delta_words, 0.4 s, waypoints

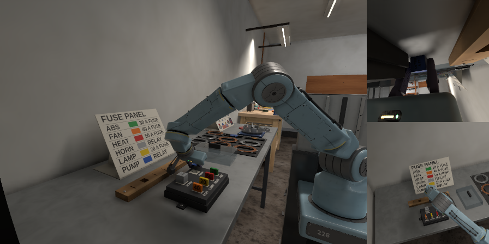R 42 302 719, 30 82 49, -85 0 53, 34. Base. Camera 323, 0 16 99, 100 -2 0

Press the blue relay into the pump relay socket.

R right 0 close 34 B500500500
